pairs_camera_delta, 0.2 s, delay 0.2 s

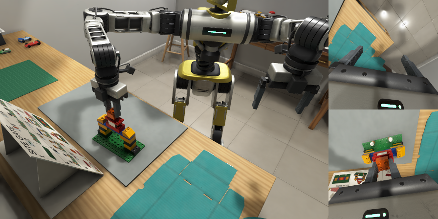R -175 7 720, -3 75 66, 83 38 -40, 30. L 321 -9 595, -3 75 66, 99 11 -7, 110. Base. Camera 661, 3 -75 -66

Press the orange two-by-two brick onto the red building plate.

R: position x=-1 y=+6 z=+6 rotation rx=+0.0 ry=+0.1 rz=+0.1 grip=-10 | base forward=+0 left=+0 turn_left=+0.0
